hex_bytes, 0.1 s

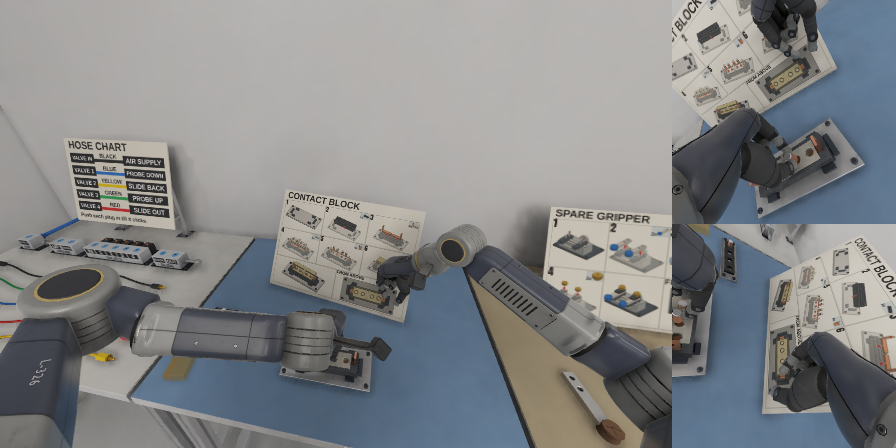R 134 475 439, 0 100 0, -73 0 69, 8, tips 15 30 125, 15 63 126, 7 44 74, -10 40 66, -21 39 59. L -3 516 328, 1 100 3, -18 3 -98, 2, tips 15 -33 124, 16 -55 126, 7 -45 63, -10 -43 56, -22 -42 51. Base. Camera 578, 0 52 86, 100 0 0

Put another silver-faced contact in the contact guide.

800800800800800800EAA8008008008008008008008008008008008008008008008027F78277F08037FFFE6800800800800800800800800800800800800800800800800800800
